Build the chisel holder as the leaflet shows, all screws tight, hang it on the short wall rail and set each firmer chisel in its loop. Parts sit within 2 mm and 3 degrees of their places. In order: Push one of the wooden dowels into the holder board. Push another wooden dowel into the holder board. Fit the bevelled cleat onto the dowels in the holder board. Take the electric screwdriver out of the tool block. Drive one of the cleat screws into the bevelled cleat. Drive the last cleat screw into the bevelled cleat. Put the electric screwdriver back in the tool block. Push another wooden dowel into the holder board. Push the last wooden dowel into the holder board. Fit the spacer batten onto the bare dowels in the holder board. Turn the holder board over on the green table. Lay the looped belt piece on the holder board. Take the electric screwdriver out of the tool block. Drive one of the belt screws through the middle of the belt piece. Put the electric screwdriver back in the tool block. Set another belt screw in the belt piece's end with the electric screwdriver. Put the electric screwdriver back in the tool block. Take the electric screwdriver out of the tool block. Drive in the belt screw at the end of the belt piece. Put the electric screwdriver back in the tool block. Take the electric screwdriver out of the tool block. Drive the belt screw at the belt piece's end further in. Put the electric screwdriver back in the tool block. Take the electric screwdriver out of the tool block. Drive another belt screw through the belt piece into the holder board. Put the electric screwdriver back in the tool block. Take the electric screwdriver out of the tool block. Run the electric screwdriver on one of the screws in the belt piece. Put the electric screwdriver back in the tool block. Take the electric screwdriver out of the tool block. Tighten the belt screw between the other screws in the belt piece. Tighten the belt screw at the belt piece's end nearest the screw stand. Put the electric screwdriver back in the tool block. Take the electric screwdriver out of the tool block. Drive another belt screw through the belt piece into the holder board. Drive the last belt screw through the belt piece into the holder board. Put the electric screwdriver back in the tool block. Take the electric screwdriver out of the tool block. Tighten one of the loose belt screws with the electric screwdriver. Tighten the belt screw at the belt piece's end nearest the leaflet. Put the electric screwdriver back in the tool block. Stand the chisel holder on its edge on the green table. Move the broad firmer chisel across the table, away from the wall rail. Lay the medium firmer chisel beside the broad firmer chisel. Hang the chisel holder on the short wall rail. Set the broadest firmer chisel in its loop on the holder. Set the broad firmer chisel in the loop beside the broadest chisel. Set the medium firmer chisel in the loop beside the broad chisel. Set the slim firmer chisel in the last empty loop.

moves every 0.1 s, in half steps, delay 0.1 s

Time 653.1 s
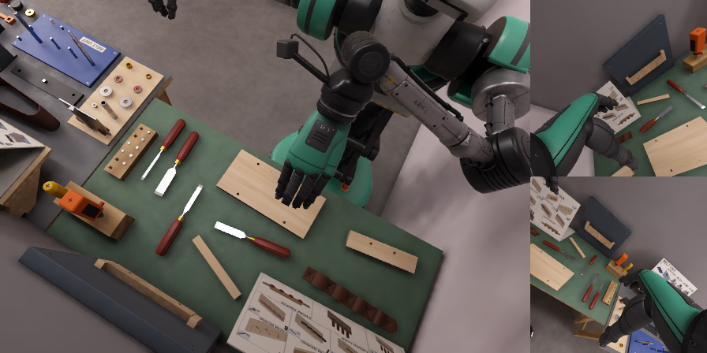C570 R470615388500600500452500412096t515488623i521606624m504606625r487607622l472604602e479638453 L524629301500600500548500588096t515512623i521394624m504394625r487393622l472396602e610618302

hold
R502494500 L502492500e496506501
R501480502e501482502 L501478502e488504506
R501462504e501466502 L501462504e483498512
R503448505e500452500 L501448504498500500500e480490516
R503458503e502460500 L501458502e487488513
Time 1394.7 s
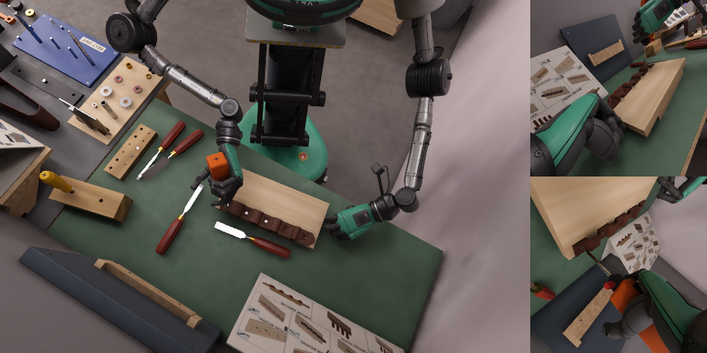C570 R477685302434513426574523437030t516504624i522565622m505533589r492525583l481520583e425660403 L558718295458591505580534548000t521456580i518453624m506456574r490460566l478461560e619668380

Ri499485495
Rl503497491
Rm500499493
Ri500487496
Ri500487496
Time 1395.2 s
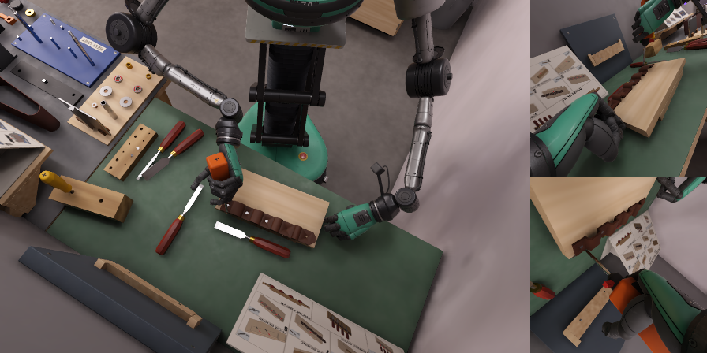C570 R477684302434512426574522437029t517504624i520562620m505533589r492525583l481520582e425660403 L558718295458591505580534548000t521456581i518453624m506456574r490460566l478461560e619668380

Ri500487496
Ri501487496r500500493l503497491
Ri501487495
hold
Rm500500494l503497491
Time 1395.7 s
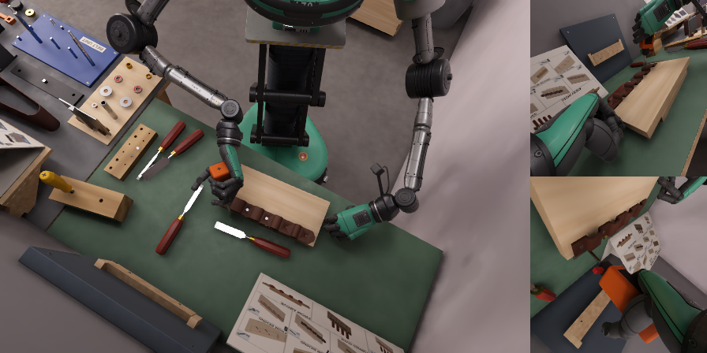C570 R477686302434513426574523437029t518504624i520562618m505533588r492526582l481519582e426661403 L558718295458591505580534548000t521456581i518453624m506456574r490460566l478461560e619668380

Ri500487496
Ri500488496
Rr500500495l503498493
hold
Rm500499494r500500495
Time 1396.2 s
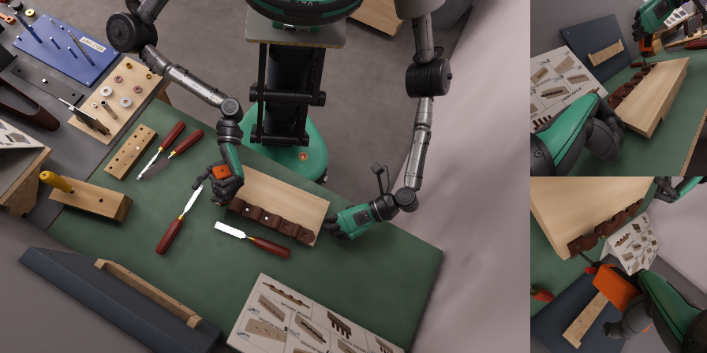C570 R478685302434513426575521437026t516504624i519556616m506534588r492526579l481518579e425660403 L558718295458591505580534548000t521456581i518453624m506456574r490460566l478461560e619668380

Rl503498493
Ri501491497r501500495
Ri501490496m500500494
Ri501489495r500500495
Rl503499496
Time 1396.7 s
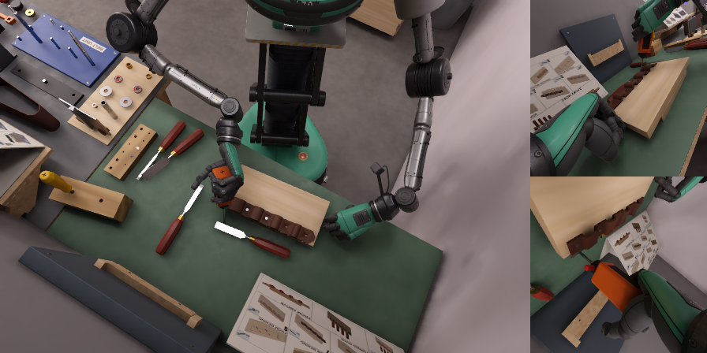C570 R478684302434512426575521437027t518503624i519558616m505534587r492525578l480517575e425660403 L558718295458591505580534548000t521456581i518453624m506456574r490460566l478461560e619668380

Ri501488495r500500494
hold
Ri500488495
Ri500488495
Ri501488495
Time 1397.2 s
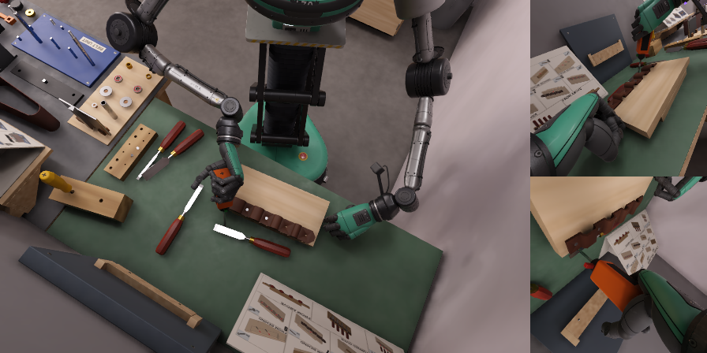C570 R478683302434511426575520437027t518504624i519557614m506534587r492525577l481516573e425660403 L558718295458591505580534548000t521456581i518452624m506456574r490460566l478461560e619668380

hold
Rt497501500i500495498r500501496
Rm500500495
hold
hold
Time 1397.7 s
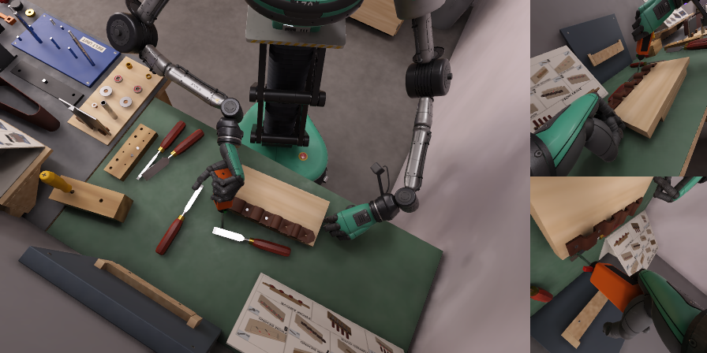C570 R478684302434512426575520437024t516504624i519553613m505534587r491525575l482516572e425661403 L558718295458591505580534548000t521456581i518452624m506456574r490460566l478461560e619668380

hold
hold
hold
hold
hold
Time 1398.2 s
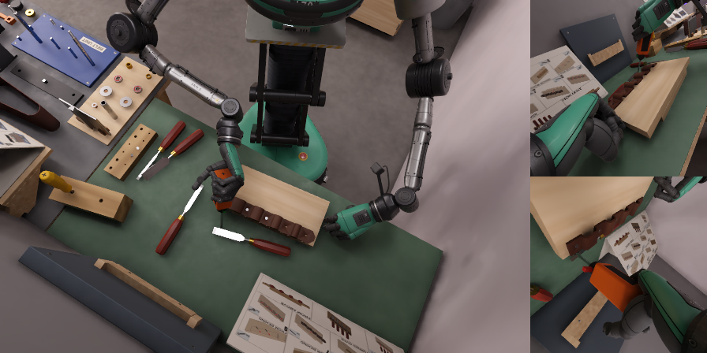C570 R478684302434512426575520437025t516504624i519554613m505534588r491525576l482516572e425661403 L558718295458591505580534548000t521456581i518452624m506456574r490460566l478461560e619668380

hold
hold
hold
hold
hold
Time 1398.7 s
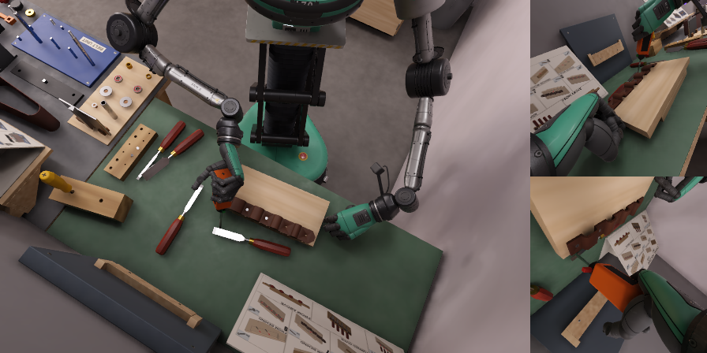C570 R478684302434512426575521437025t516504624i519555613m505534588r491525576l482516572e425661403 L558718295458591505580534548000t521456581i518452624m506456574r490460566l478461560e619668380

hold
hold
hold
hold
hold
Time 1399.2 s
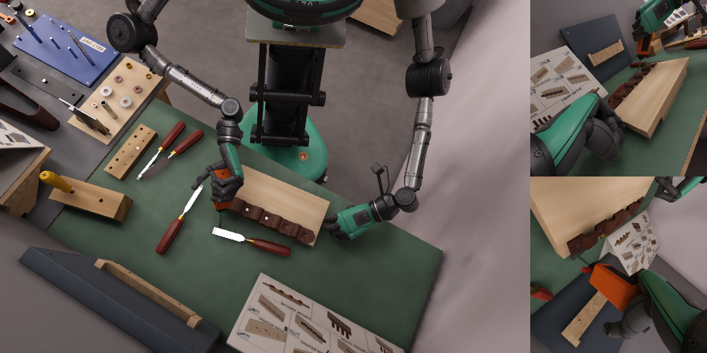C570 R478684302434512426575521437025t516504624i519555613m505534588r491525576l482516572e425661403 L558718295458591505580534548000t521456581i518452624m506456574r490460566l478461560e619668380

hold
hold
hold
hold
hold
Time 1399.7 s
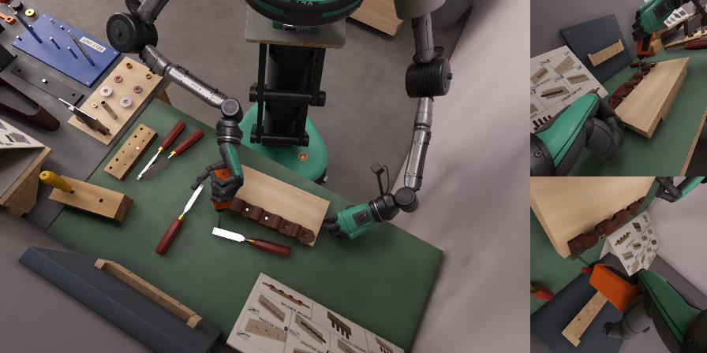C570 R477684302434511426574521437025t516504624i519554613m505534587r491525575l481516572e425661403 L558718295458591505580534548000t521456581i518452624m506456574r490460566l478461560e619668380

hold
Rt498501500r500501498
Rr500501496
hold
hold
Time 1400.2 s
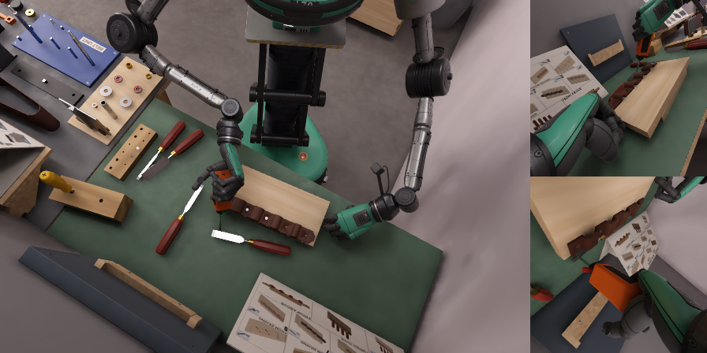C570 R478685302434512426575521437024t517504624i519552612m505534586r491526572l482516572e425661403 L558718295458591505580534548000t521456581i518452624m506456574r490460566l478461560e619668380

hold
Rt496501500
hold
hold
hold
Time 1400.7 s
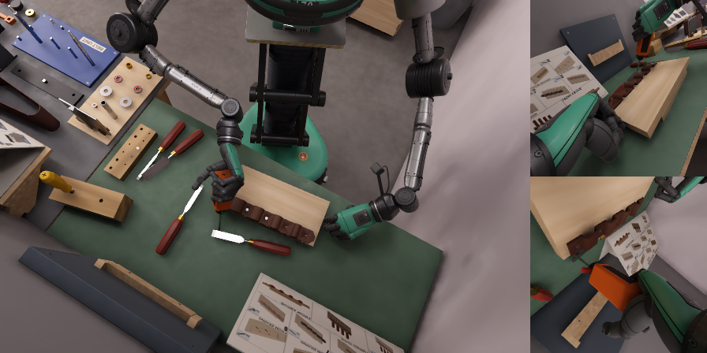C570 R478685302434512426575521437025t517504624i519554613m505534587r491526572l482516572e425661403 L558718295458591505580534548000t521456581i518452624m506456574r490460566l478461560e619668380

hold
hold
hold
hold
hold
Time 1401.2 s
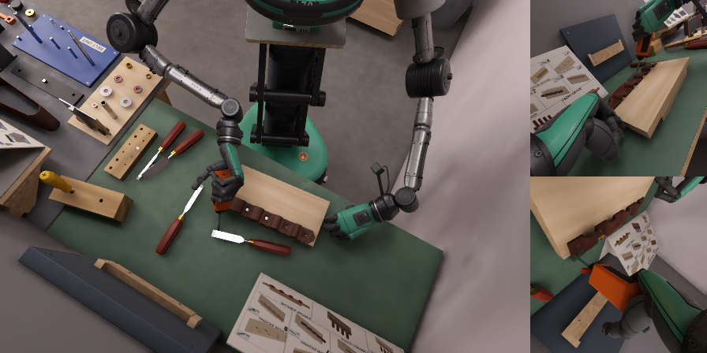C570 R478685302434512426575521437026t517504624i519555613m505534587r491526572l482516572e425661403 L558718295458591505580534548000t521456581i518452624m506456574r490460566l478461560e619668380

hold
hold
R495504487517500498500
R491500469528500494500
R491504459537500490500
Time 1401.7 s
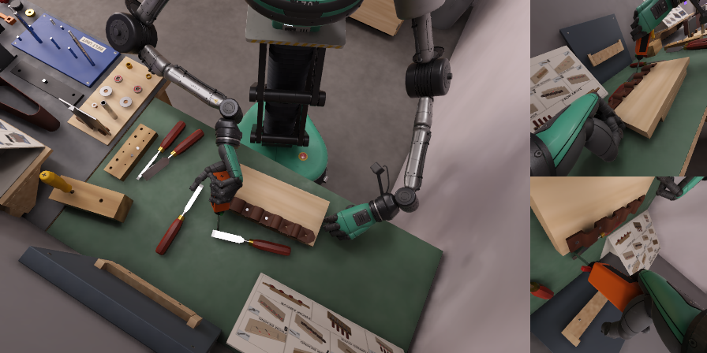C570 R477683300434514427574523437026t518503624i519554613m506534586r491526572l480516573e425660402 L558718295458591505580534548000t521456581i518452624m506456574r490460566l478461560e619668380

R487498452537500490500t498502500
R487502452539500491500r500501498
R486506454539500491500r500501497
R486512456537500490500i501494497r500501496
R487516460533500491500t498501500
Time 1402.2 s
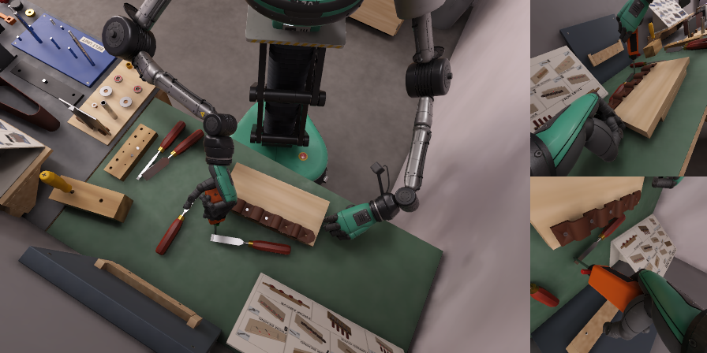C570 R474682289436540434577534445024t516504624i519552613m505534585r491527568l482516572e427655392 L558718295458591505580534548000t521456581i518452624m506456574r490460566l478461560e619668380

R488520471528500494500
R492522480521500497500
R496522491515500497500
hold
hold
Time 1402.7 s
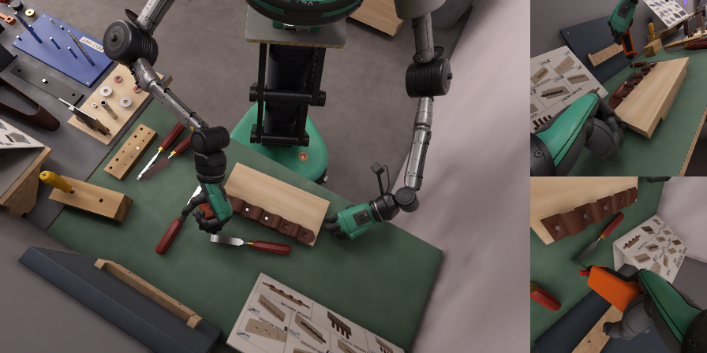C570 R473682283438552441578538451024t516504624i520553613m505534586r491528568l482516572e430652385 L558718295458591505580534548000t521456581i518452624m506456574r490460566l478461560e619668380

hold
hold
hold
hold
Ri500491495r501501496
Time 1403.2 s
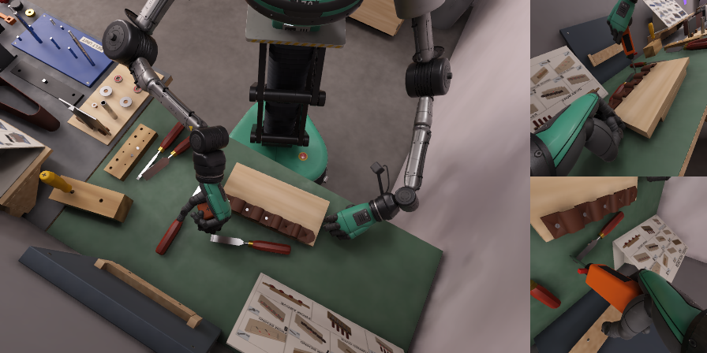C570 R472681282438551441578538451024t518504624i520553613m505534586r490528567l479516574e430651385 L558718295458591505580535548000t521456581i518452624m506456574r490460566l478461560e619668380

R498526501i500493496
Rr500501497
hold
Ri502493496
hold
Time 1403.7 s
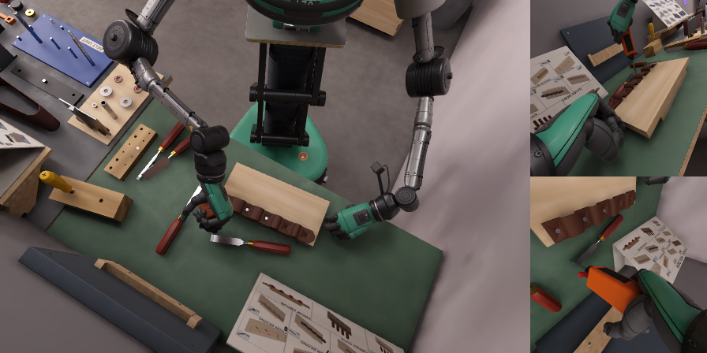C570 R473682283439553442579538452022t515505624i519550612m505534585r491529565l482516572e430651385 L558718295458591505580535548000t521456581i518452624m506456574r490460566l478461560e619668380

hold
hold
hold
hold
hold
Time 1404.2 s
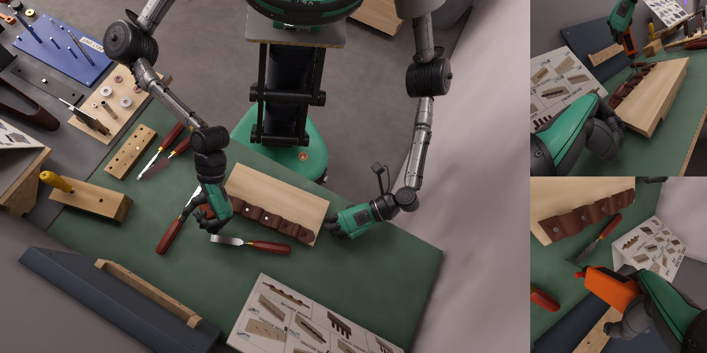C570 R473682283439553441579537451023t515505624i522551612m505534586r491529566l482516572e430652385 L558718295458591505580535548000t521456581i518452624m506456574r490460566l478461560e619668380

hold
hold
hold
hold
hold
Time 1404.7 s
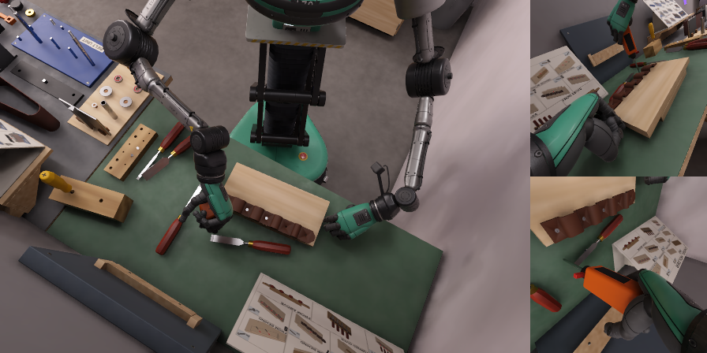C570 R473682283439553442579538452022t514505624i522550612m505534586r491530566l482516572e430651384 L558718295458591505580535548000t521456581i518452624m506456574r490460566l478461560e619668380

hold
hold
hold
hold
hold
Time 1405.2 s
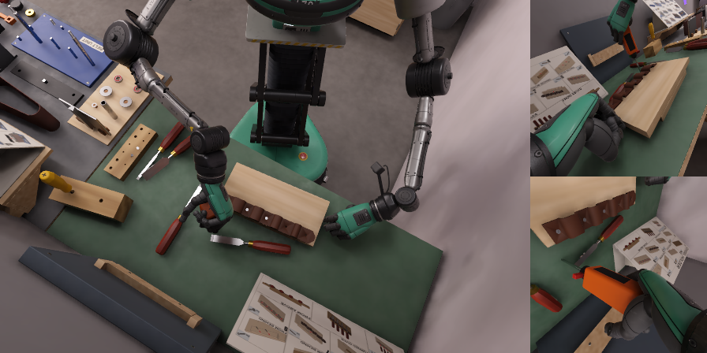C570 R473682283439554442579538452022t513505624i523550612m505534586r491530566l482516572e430651384 L558718295458591505580535548000t521456581i518452624m506456574r490460566l478461560e619668380

hold
hold
hold
hold
hold
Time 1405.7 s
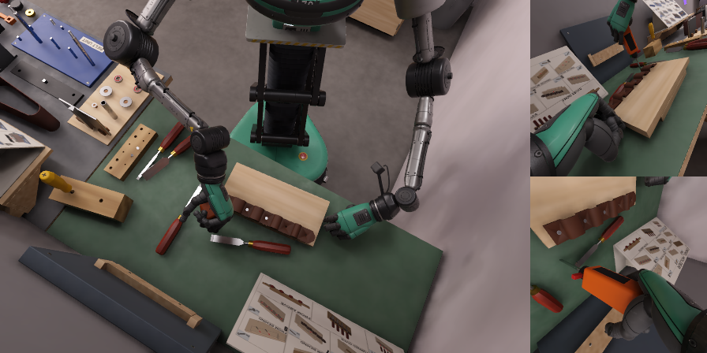C570 R474682283439555443579539452022t512505624i523550612m505534586r491530566l482516572e431651384 L558718295458591505580535548000t521456581i518452624m506456574r490460566l478461560e619668380

hold
hold
hold
hold
hold
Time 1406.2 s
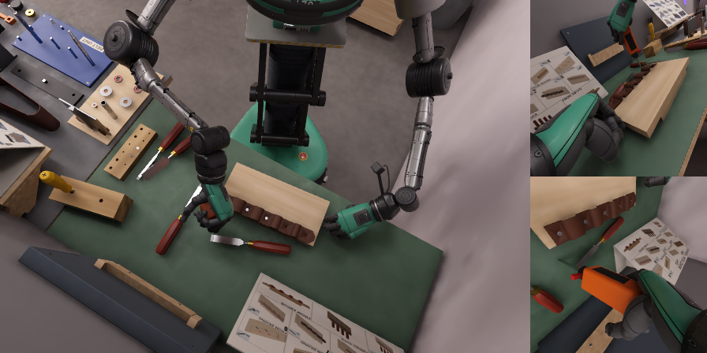C570 R474682283439555443579539453022t512505624i523549612m505534586r491530566l482516572e431651384 L558718295458591505580535548000t521456581i518452624m506456574r490460566l478461560e619668380

hold
hold
hold
hold
hold
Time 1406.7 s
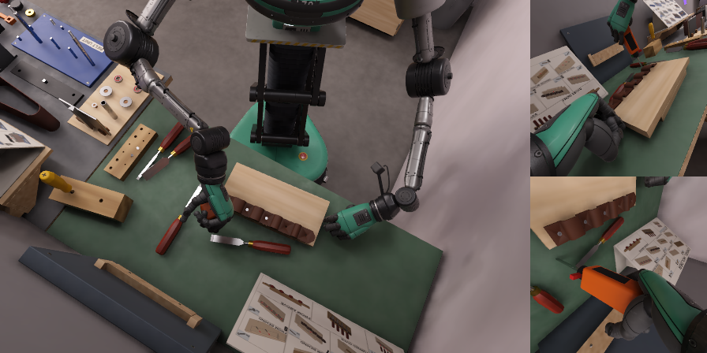C570 R474683283439555444579539453021t512505624i522549611m505534586r491530566l482516572e431651384 L558718295458591505580535548000t521456581i518452624m506456574r490460566l478461560e619668380

hold
hold
hold
hold
hold
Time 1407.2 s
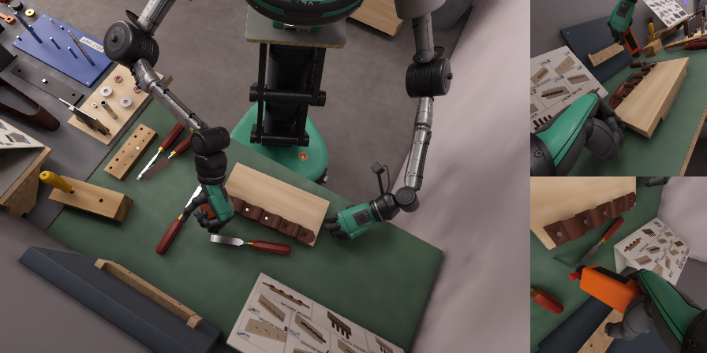C570 R474683283439556444579539453021t513505624i522547610m505534586r491530566l482516572e431651384 L558718295458591505580535548000t521456581i518452624m506456574r490460566l478461560e619668380

hold
hold
hold
hold
Ri499498499
